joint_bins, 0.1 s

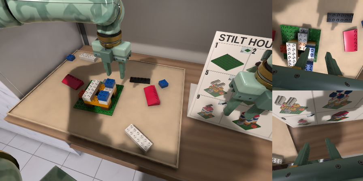R joints 106 33 -83 106 136 -121 -79, 496 -126 131, 0 -1 -100, 23 -97 0, 43. L joints 126 56 -108 112 134 -103 94, 487 269 126, 0 0 -100, 14 -99 0, 43. Torso joints 209. Base. Head 27 48. Camera 195 36 440, 60 30 -74, 45 -89 0

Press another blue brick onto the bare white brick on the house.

128 128 128 128 128 128 128 100 120 113 134 112 127 128 108 100 128 128 128 128 128 128
